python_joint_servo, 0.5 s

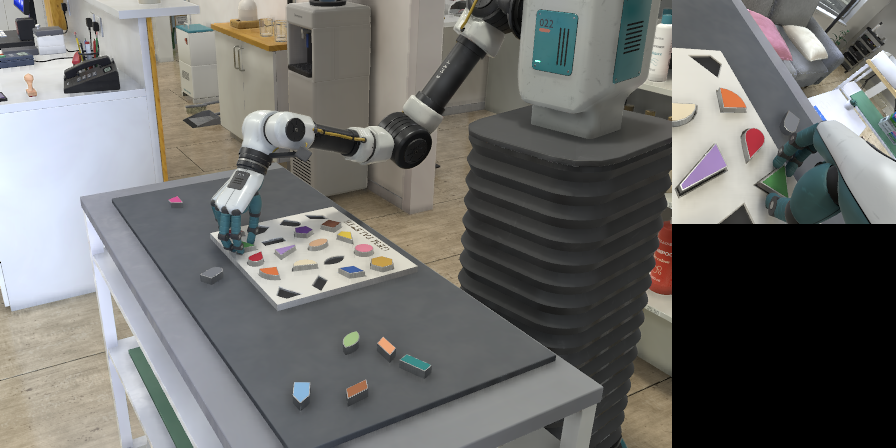R joints 26 17 85 29 -75 -21, 570 -304 839, 0 0 -100, 94 35 0, 27, tips 15 24 124, 24 67 126, 6 65 125, -10 42 58, -22 41 53. Torso joints 359. Base. Camera 1205 755 1426, -58 -71 -41, -77 63 0
arm.servo_j([0.460, 0.288, 1.483, 0.508, -1.308, -0.372])
arm.gripper.move(0.027)
arm.move_thumb(0.015, 0.024, 0.124)
arm.move_index(0.024, 0.067, 0.126)
arm.move_middle(0.006, 0.065, 0.125)
arm.move_ring(-0.010, 0.042, 0.058)
arm.move_little(-0.022, 0.041, 0.053)
torso.move(0.359)
base.move(0.000, 0.000, 0.000)

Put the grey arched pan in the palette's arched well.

arm.servo_j([0.584, 0.231, 1.385, 0.450, -1.338, -0.383])
arm.gripper.move(0.045)
arm.move_thumb(0.015, 0.013, 0.124)
arm.move_index(0.024, 0.081, 0.126)
arm.move_middle(0.006, 0.080, 0.126)
arm.move_ring(-0.010, 0.040, 0.061)
arm.move_little(-0.021, 0.039, 0.058)
